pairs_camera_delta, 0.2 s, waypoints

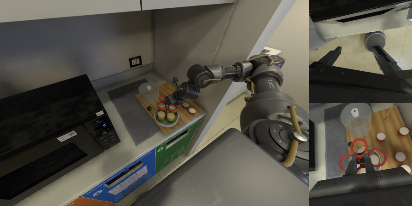R 83 -18 693, -34 16 93, 84 -39 38, 21. L -439 184 191, 0 69 72, 98 -15 14, 110. Base. Head -32 46. Camera 1586, 0 -69 -72

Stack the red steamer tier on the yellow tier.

R: position x=+0 y=+5 z=+4 rotation rx=+0.1 ry=+0.0 rz=+0.0 grip=-21
